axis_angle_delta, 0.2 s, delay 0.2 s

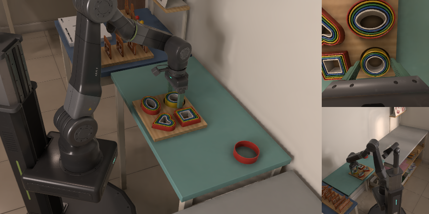R 372 264 32, 0 0 -100, -57 82 0, 83. Base. Camera 480 -819 877, -11 76 -64, 98 18 4

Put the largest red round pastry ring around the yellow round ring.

position: 0.2 -0.1 1.2; gripper: 8.3
